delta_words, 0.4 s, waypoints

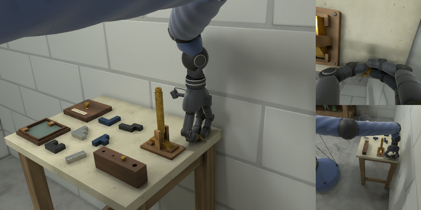R 92 507 880, 0 100 0, 56 0 83, 2, tips 0 -15 158, 15 5 158, -15 14 160. Camera 509, -3 40 92, 100 7 0

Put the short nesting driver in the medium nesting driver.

R left 5 up 52 near 3 tipaway 6 tipleft 5 close 2t500504498i500500500m500493497
